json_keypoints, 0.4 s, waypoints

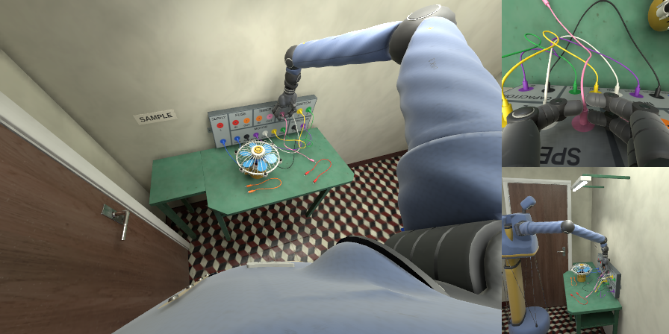R 947 -410 201, 8 1 -100, -5 100 0, 4, tips 0 -15 158, 15 9 159, -15 14 160. Base. Head -12 53. Camera 132 -24 854, 59 -13 -80, -22 -98 0
{"arm": {"points": [938.3, -410.8, 321.0, 948.1, -422.2, 201.3, 946.8, -397.9, 201.3], "thumb": [0.0, -15.1, 158.1], "index": [15.2, 9.5, 158.7], "middle": [-15.2, 14.1, 159.6]}, "base": [0.0, 0.0, 0.000], "head": [-0.218, 0.918]}

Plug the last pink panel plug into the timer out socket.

{"arm": {"points": [938.5, -410.8, 321.1, 948.8, -430.6, 201.4, 946.5, -389.6, 201.4], "thumb": [0.0, -22.7, 158.7], "index": [15.2, 21.8, 160.1], "middle": [-15.2, 21.5, 160.0]}}
